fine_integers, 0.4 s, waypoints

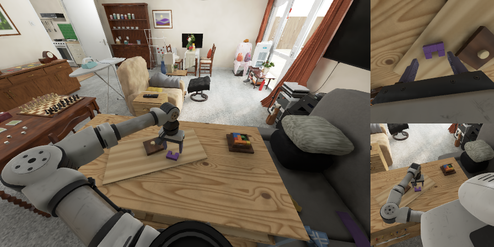R 657 112 78, 0 0 -100, 19 98 -1, 73. Base. Camera 255 9 575, 77 8 -63, 10 -99 0
65706,11224,7809,-3028,-31230,79,7264,0,0,0

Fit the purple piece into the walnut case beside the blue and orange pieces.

65416,11895,6744,-3033,-31202,28,7264,-2,1,0
